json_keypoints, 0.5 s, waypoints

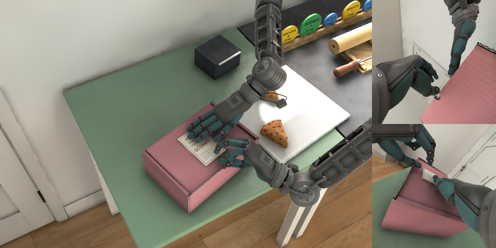R 526 1 61, 24 -4 -97, 96 -15 24, 30, tips 55 104 75, 26 143 97, 5 154 101, -18 144 98. L 603 85 128, 59 -71 -39, 0 48 -88, 19, tips 13 -29 125, 24 -63 125, 6 -63 125, -10 -41 66. Base. Camera 1029 504 1009, -37 -50 -79, -80 60 -1
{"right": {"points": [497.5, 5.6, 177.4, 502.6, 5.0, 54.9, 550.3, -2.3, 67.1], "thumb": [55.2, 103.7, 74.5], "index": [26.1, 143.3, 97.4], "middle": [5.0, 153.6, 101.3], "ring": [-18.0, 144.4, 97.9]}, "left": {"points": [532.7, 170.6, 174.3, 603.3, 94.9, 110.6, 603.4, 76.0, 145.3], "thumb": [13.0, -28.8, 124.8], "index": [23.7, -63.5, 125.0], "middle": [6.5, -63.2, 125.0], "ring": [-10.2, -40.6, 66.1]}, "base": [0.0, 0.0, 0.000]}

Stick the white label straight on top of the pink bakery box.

{"right": {"points": [500.3, -8.0, 171.9, 507.4, -9.0, 50.9, 540.8, -14.2, 57.8], "thumb": [55.2, 103.7, 74.4], "index": [26.4, 143.3, 97.1], "middle": [3.1, 142.4, 112.6], "ring": [-17.0, 140.8, 101.7]}, "left": {"points": [522.6, 254.1, 200.6, 593.1, 177.9, 137.3, 593.1, 159.4, 171.5], "thumb": [15.4, -29.6, 124.1], "index": [23.7, -63.1, 125.0], "middle": [6.4, -63.4, 125.1], "ring": [-10.1, -40.5, 65.4]}, "base": [0.1, 0.0, 0.000]}
